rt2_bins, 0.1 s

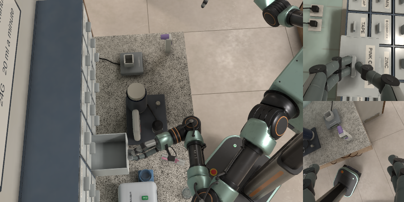R 652 -251 1207, 16 40 -90, 43 -85 -30, 126, tips 0 -75 146, 12 74 147, -12 74 147. L 366 562 1298, 41 91 0, -1 0 100, 5, tips 0 11 145, 12 -11 146, -12 -11 146. Camera 70 791 2542, 28 -31 -91, -75 -66 -1

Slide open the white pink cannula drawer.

0 128 128 128 128 128 128 0 128 128 128 128 128 128 128 128 128 128 128 128 128 128 128 255 128 131 129 128 126 129 128 126 128
